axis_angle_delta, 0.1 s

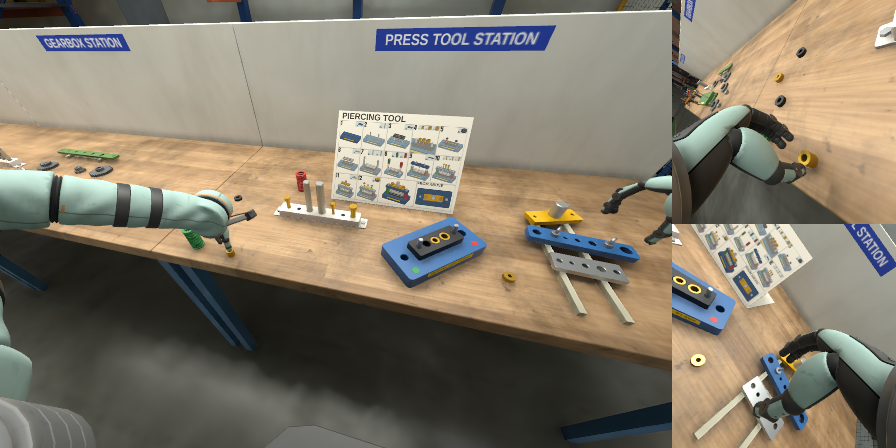R 562 -402 221, 0 0 -100, 97 26 0, 64, tips 13 1 104, 20 78 105, 6 78 105. L 487 433 50, 0 0 -100, -54 -84 0, 30, tips 12 -18 105, 20 -61 106, 5 -61 106. Base. Camera 142 21 518, 71 20 -68, 24 -97 -3

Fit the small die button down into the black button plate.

right position: 0.0 0.0 0.0; rotation: 0.91 -0.41 0.00 0.1; gripper: 6.4; thumb: 0.0 0.0 0.0; index: 0.0 0.0 0.0; middle: 0.0 0.0 0.0
left position: 0.0 0.0 -0.4; gripper: 3.0; thumb: 0.0 0.0 0.0; index: 0.0 0.0 0.0; middle: 0.0 0.0 0.0
base: 0.0 0.0 0.0
